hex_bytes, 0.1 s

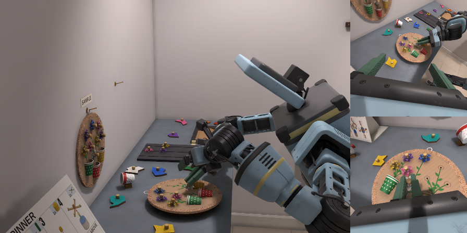R 47 638 1408, -72 59 -37, -45 0 89, 13. L 67 457 1134, -29 58 76, 93 -1 36, 110. Base. Camera 1506, 0 26 97, 100 1 0

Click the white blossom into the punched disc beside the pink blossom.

7FA7FB802800800800E2C800800800800800800000800800800
